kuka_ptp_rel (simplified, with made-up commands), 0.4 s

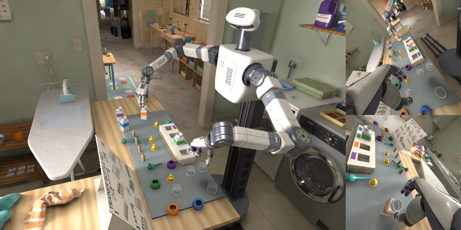R joints 76 73 -99 95 112 -39 -47, 516 -358 134, 0 0 -100, 62 78 0, 53, tips 15 13 124, 24 81 125, 6 81 125, -10 40 66, -21 39 60. L joints 19 65 -8 98 102 -90 -65, 450 385 228, 0 0 -100, -17 99 0, 50, tips 15 -14 125, 24 -79 126, 6 -79 126, -10 -40 66, -21 -39 59. Torso joints 829. Base. Camera 849 1027 866, -32 -80 -50, -94 35 4

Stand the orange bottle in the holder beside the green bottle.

R: PTP_REL {A1 -0.56, A2 -0.05, A3 -0.04, A4 -0.18, A5 0.19, A6 0.51, A7 -0.51}
R: GRIP(53.2)
L: PTP_REL {A1 -0.18, A2 0.10, A3 0.14, A4 0.15, A5 0.08, A6 0.07, A7 0.03}
L: GRIP(50.7)
